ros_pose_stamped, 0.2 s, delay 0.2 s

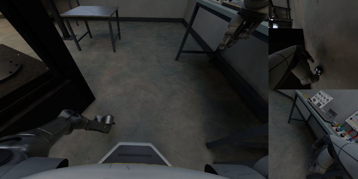R 520 -352 800, 0 0 -100, 57 -82 0, 44, tips 14 20 134, 26 81 136, 7 81 136, -11 44 71. L 443 397 40, -44 63 -64, -87 -47 14, 28, tips 14 -20 134, 16 -82 135, 7 -47 80, -11 -43 72. Base. Camera 130 2 973, 64 2 -77, 3 -100 0
right_pose: {position: {x: 0.5204, y: -0.3515, z: 0.8001}, orientation: {x: 0.954, y: 0.300, z: 0.001, w: 0.001}}
right_gripper: {position: 0.0441}
right_thumb: {thumb_x: 0.0136, thumb_y: 0.0205, thumb_z: 0.1341}
right_index: {index_x: 0.0257, index_y: 0.0807, index_z: 0.1358}
right_middle: {middle_x: 0.0071, middle_y: 0.0808, middle_z: 0.1356}
right_ring: {ring_x: -0.0108, ring_y: 0.0437, ring_z: 0.0710}
left_pose: {position: {x: 0.4434, y: 0.3966, z: 0.0398}, orientation: {x: -0.764, y: 0.487, z: 0.392, w: 0.160}}
left_gripper: {position: 0.0279}
left_thumb: {thumb_x: 0.0136, thumb_y: -0.0201, thumb_z: 0.1337}
left_index: {index_x: 0.0161, index_y: -0.0817, index_z: 0.1353}
left_middle: {middle_x: 0.0069, middle_y: -0.0467, middle_z: 0.0803}
left_ring: {ring_x: -0.0111, ring_y: -0.0434, ring_z: 0.0715}
base: {forward: 0.0000, left: 0.0000, turn_left: 0.000}

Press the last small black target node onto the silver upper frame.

right_pose: {position: {x: 0.5205, y: -0.3517, z: 0.7999}, orientation: {x: 0.954, y: 0.300, z: 0.001, w: 0.001}}
right_gripper: {position: 0.0445}
right_thumb: {thumb_x: 0.0137, thumb_y: 0.0199, thumb_z: 0.1339}
right_index: {index_x: 0.0263, index_y: 0.0806, index_z: 0.1353}
right_middle: {middle_x: 0.0077, middle_y: 0.0812, middle_z: 0.1357}
right_ring: {ring_x: -0.0108, ring_y: 0.0438, ring_z: 0.0709}
left_pose: {position: {x: 0.4324, y: 0.4126, z: 0.0223}, orientation: {x: -0.764, y: 0.488, z: 0.391, w: 0.160}}
left_gripper: {position: 0.0285}
left_thumb: {thumb_x: 0.0133, thumb_y: -0.0202, thumb_z: 0.1337}
left_index: {index_x: 0.0161, index_y: -0.0819, index_z: 0.1353}
left_middle: {middle_x: 0.0069, middle_y: -0.0467, middle_z: 0.0808}
left_ring: {ring_x: -0.0111, ring_y: -0.0434, ring_z: 0.0720}
base: {forward: 0.0000, left: 0.0001, turn_left: 0.000}
